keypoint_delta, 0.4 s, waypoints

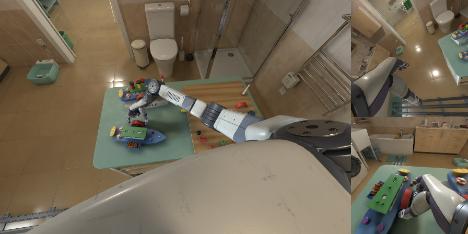R -207 649 343, -6 82 -56, -100 -1 10, 57, tips 15 -2 125, 15 95 126, 7 44 74, -10 41 64, -22 40 58. L -578 176 1, 0 100 0, 39 0 -92, 96, tips 15 12 123, 21 -106 124, 4 -106 125, -13 -107 122, -28 -104 102. Base. Head -23 60. Camera 707, 0 87 50, 100 0 0

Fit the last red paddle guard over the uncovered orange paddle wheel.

R560464509500506511509507507t500501500i500500500m500500501r500499501l501499502 L500500500 B500500500 E501500
